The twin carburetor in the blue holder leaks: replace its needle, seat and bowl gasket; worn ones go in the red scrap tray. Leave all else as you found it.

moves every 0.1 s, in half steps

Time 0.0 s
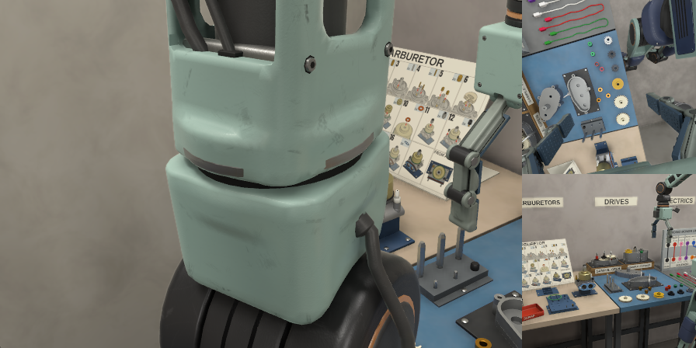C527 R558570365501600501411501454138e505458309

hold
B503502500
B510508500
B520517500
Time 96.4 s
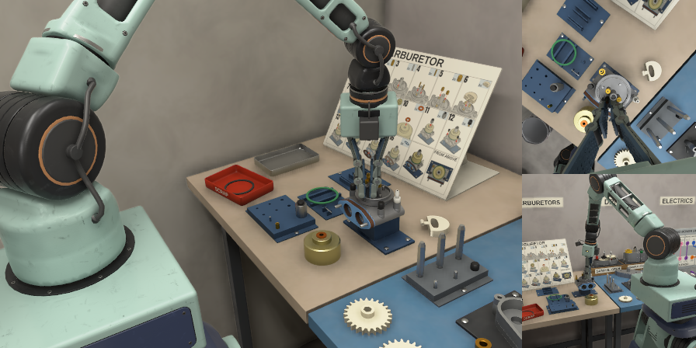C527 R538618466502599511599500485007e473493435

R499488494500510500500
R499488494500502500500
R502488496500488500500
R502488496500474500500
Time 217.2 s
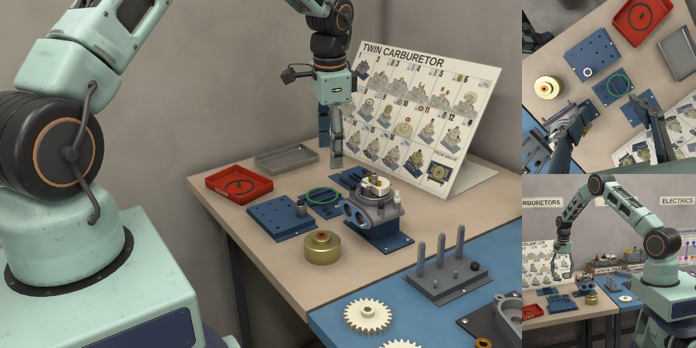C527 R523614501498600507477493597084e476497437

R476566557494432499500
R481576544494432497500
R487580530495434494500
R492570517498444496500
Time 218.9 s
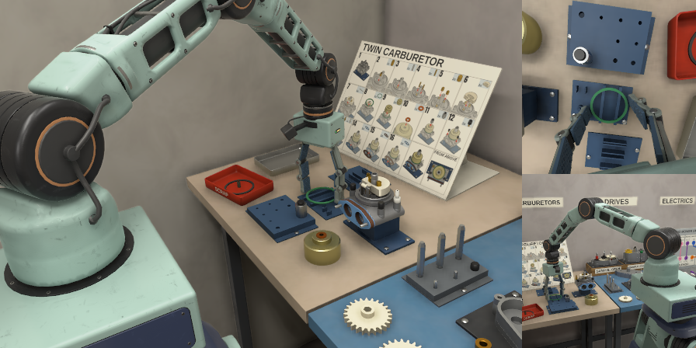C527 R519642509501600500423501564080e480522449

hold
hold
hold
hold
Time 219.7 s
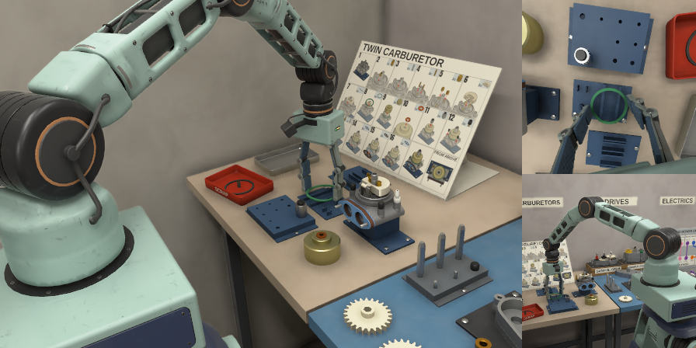C527 R519640509501600500423501564073e480521449

hold
hold
hold
R502480498500494500500
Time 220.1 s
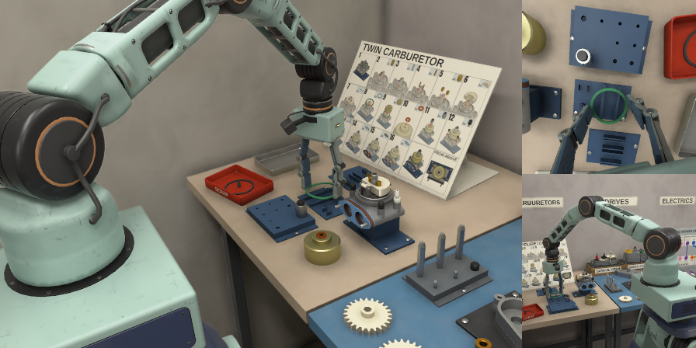C527 R519639509500600500423501564073e480520448

R504456498500486500500
R505436493500478502500
R508426485500472502500
R515422476500470500500
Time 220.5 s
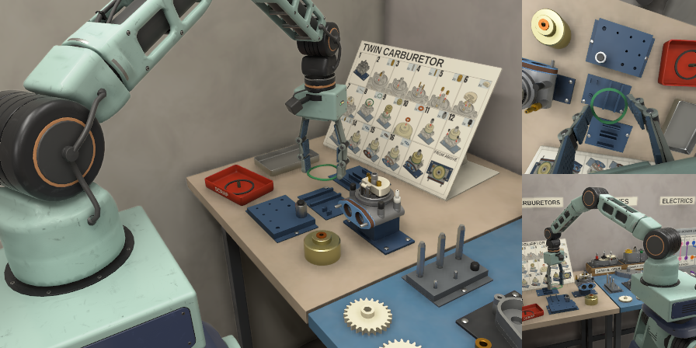C527 R521624507500600500413500549073e480511444

R518426468500470500500e512448460
R525438457500472502500
R532446448500472502500
R536456442498472500500
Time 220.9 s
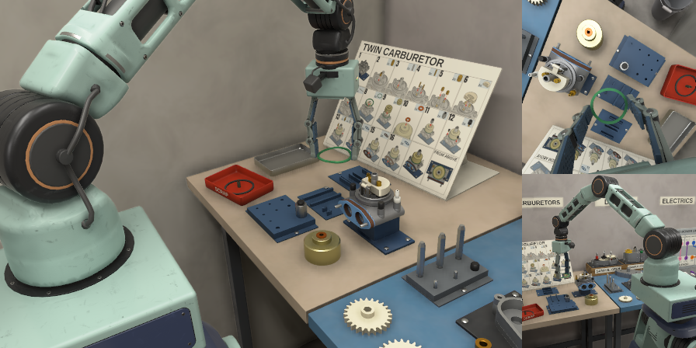C527 R527611497500600501404500529073e483500435

R537466437498470500500
R540476431500470500500
R542484429500472502500
R542490431500472502500
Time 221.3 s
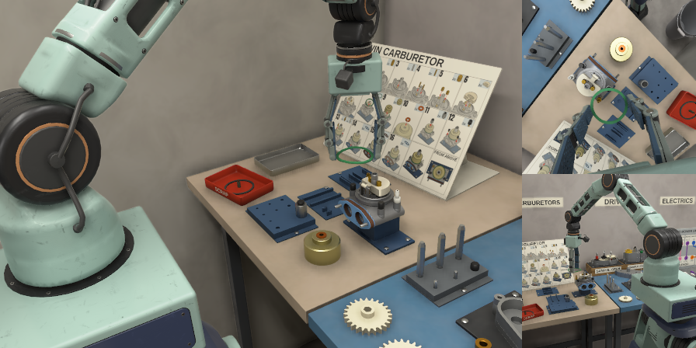C527 R536606482500600501400500507073e487493424

R541498433498472500500
R532506446498478500500
R520512465500484500500
R510512483500492500500
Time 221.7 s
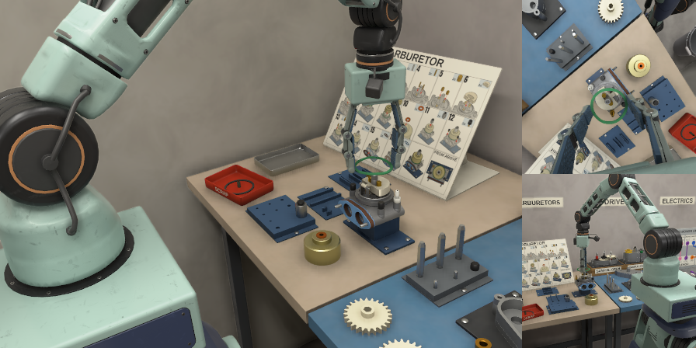C527 R542608472500600500400500491073e491492418

hold
hold
hold
hold
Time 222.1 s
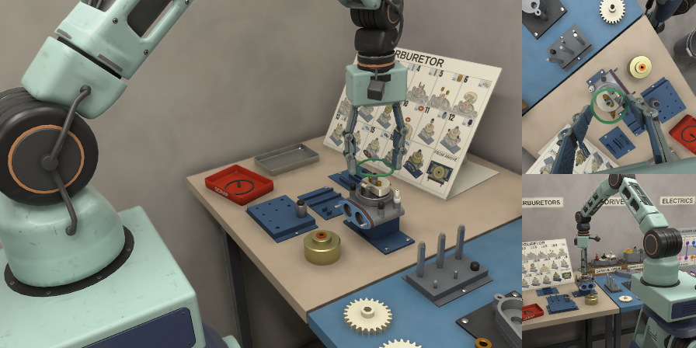C527 R542608471500600500400500491073e491492417

R500516500
R500534500
R500546498
R500546500
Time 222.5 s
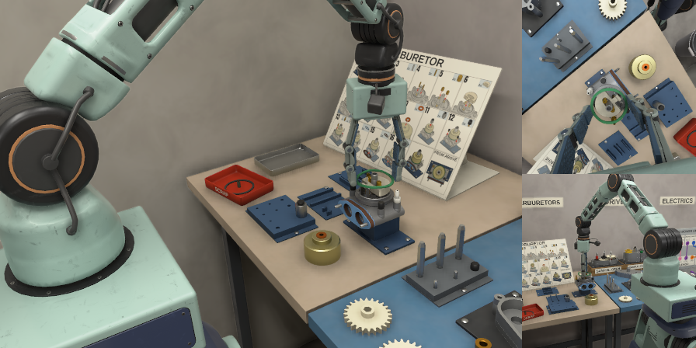C527 R542616471500600500400500491073e493495419

R500542500
R500532500
R500516500
hold
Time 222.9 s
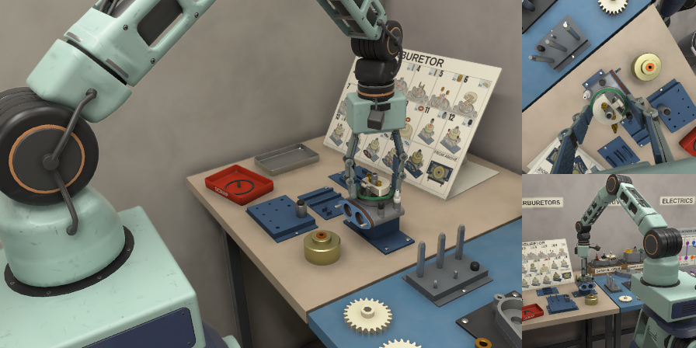C527 R542621471500600500400500491073e494498420

hold
R500500500500500500509
hold
hold
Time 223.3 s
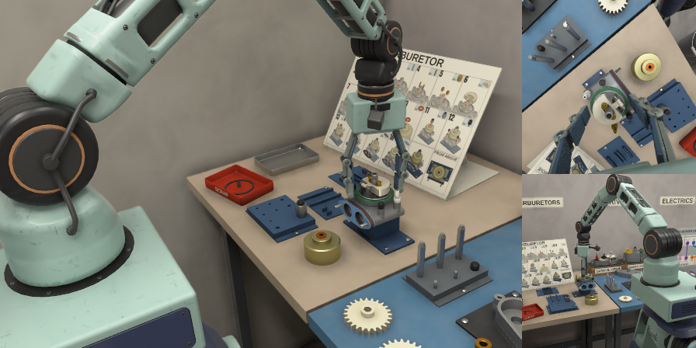C527 R542621471500600500400500491082e494498420

hold
hold
hold
R500476500
R500448498500504500503
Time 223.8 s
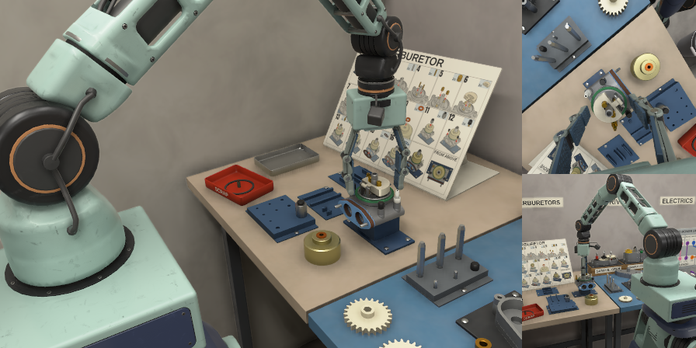C527 R542618472500600500400500492082e494497420

R493428495500526500500
R481426490500552500500e464452484
R455446479498566500500e454446485
R432476466498570500500
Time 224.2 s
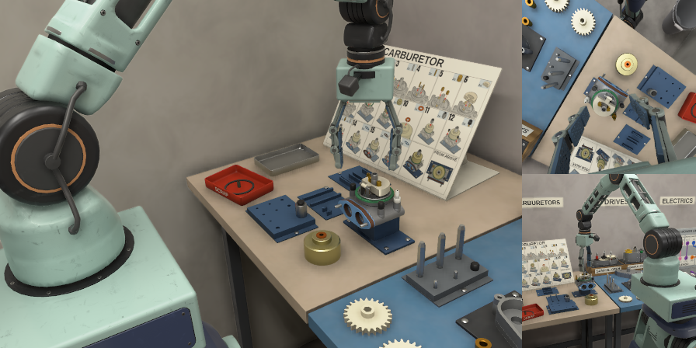C527 R535605468500600500405500530085e486487417

R423506463500568500500
R423526461500570500500
R434548465498570500500
R444564472498568500500
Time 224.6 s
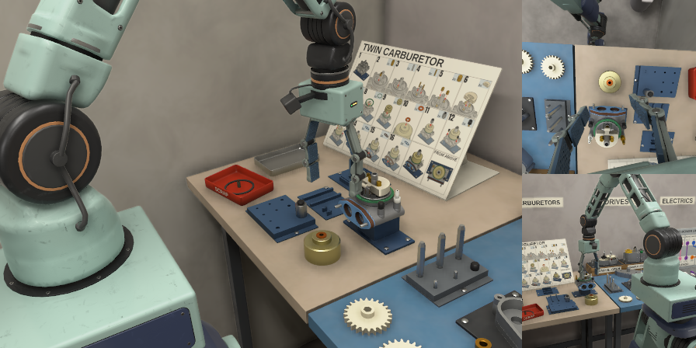C527 R520612460501600500433500574085e476479417

R460578481498568502500
R474582487500568502500
R487572493500556500500
R493554495498540500500
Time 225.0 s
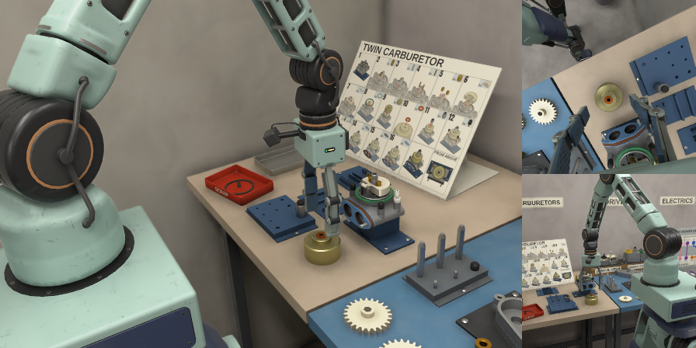C527 R515628457500600500473500596085e476485425

R498528498500520500500
hold
R500500500500500500500
hold
